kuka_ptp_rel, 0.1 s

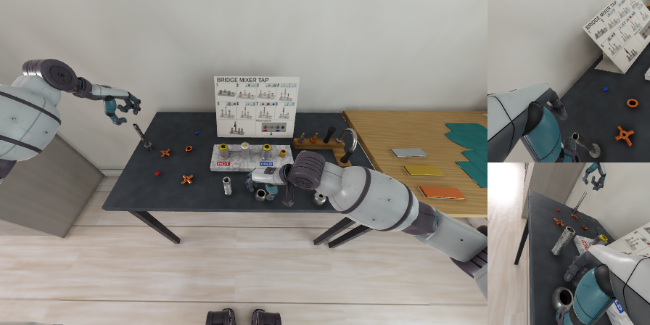R joints 59 50 -57 129 47 -61 13, 524 -64 817, 1 1 -100, 59 81 1, 56, tips 22 20 153, 34 96 154, 9 96 154. L joints 65 58 -23 88 70 -71 -11, 784 503 975, 1 0 -100, -93 36 -1, 23, tips 24 -28 134, 25 -89 135, 9 -55 92. Torso joints 457. Base. Head 1 52. Camera 204 1 1408, 62 1 -78, 2 -100 0

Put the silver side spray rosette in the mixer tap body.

R: PTP_REL {A1 -0.24, A2 -0.12, A3 -0.12, A4 -0.29, A5 -0.27, A6 0.26, A7 -0.13}
R: GRIP(55.4)
